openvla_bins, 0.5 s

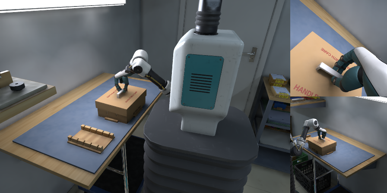R -131 -37 1073, -3 86 50, -92 -22 33, 9, tips 15 32 124, 24 56 125, 7 56 126, -10 43 56, -22 42 51. Base. Camera 603, 1 -89 -46

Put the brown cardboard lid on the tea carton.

127 135 133 123 129 126 0 128 128 128 128 128 128 128 128 128 128 128 128 128 128 128 128 128 128
